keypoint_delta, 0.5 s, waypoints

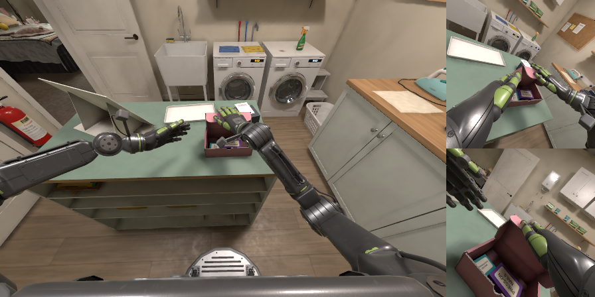R 18 433 473, -17 90 41, -33 -44 84, 30, tips 55 104 74, 27 144 96, 4 153 102, -17 145 97, -40 123 86. L -128 385 361, 92 38 -13, -7 -18 -98, 30, tips 55 -104 74, 27 -144 97, 5 -154 102, -17 -145 97, -40 -123 85. Base. Head -1 49. Camera 1411, 0 75 66, 100 0 0

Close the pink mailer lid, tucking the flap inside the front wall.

R510498486498505412488533427t500500500i500500500r500500500l499500498 L515477492454569484460566493t499500500i501500500m500500500r500500501l500500500 B500500500
